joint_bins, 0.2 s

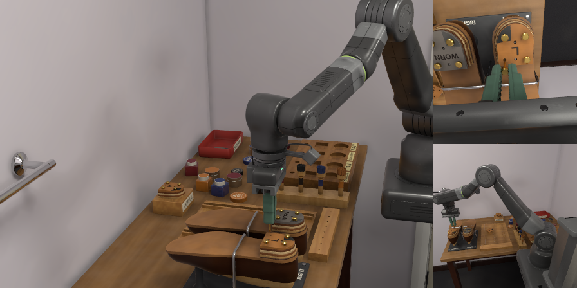R joints -66 52 54 0 74 66, 380 562 204, 0 0 -100, -1 100 0, 9. Torso joints 489. Base. Camera 128 1652 783, 30 -89 -35, -95 -30 -4

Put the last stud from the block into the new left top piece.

128 129 129 128 126 128 1 128 128 128 128
